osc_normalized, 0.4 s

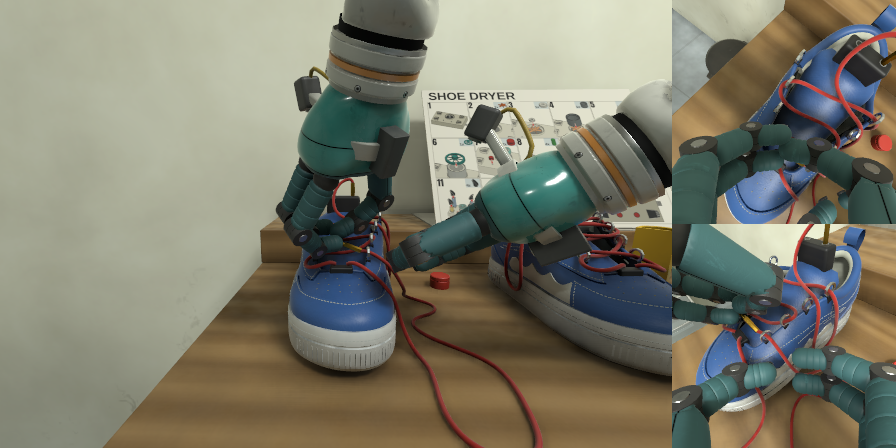R 464 -67 75, 52 66 -54, 77 -64 -5, 12, tips 0 -15 129, 12 14 130, -12 14 131. L 473 3 92, 53 17 -83, 53 -83 17, 0, tips 0 5 129, 12 -3 131, -12 -7 130. Base. Head 0 10. Camera 187 0 158, 98 0 -17, 0 -100 0

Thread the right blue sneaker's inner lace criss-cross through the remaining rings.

[0.000, 0.000, 0.000, 0.000, 0.000, 0.000, 0.81, 0.000, 0.000, 0.000, 0.000, 0.000, 0.000, 0.000, 0.000, 0.000, -0.002, 0.056, 0.002, 0.000, 0.000, 0.000, 1.00, 0.000, 0.000, 0.000, 0.000, 0.000, 0.000, 0.000, 0.000, 0.000, 0.000, 0.000, 0.000, 0.000, 0.000]
